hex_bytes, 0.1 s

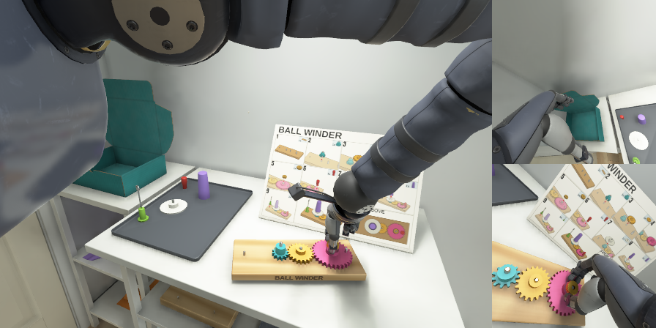R 203 413 504, 0 100 0, 29 0 96, 24, tips 15 27 124, 24 66 125, 6 66 125, -10 40 66, -22 39 59. L -323 -73 786, 0 100 0, 1 0 -100, 96, tips 15 12 123, 21 -106 124, 4 -106 125, -13 -107 122, -28 -104 102. Camera 476, 0 39 92, 100 0 0

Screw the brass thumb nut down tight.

7F57F5802811804752C9C8037ED8028017EC800800810806800800800800800800800800800800800800000800800800800800800800800800800800800800800800
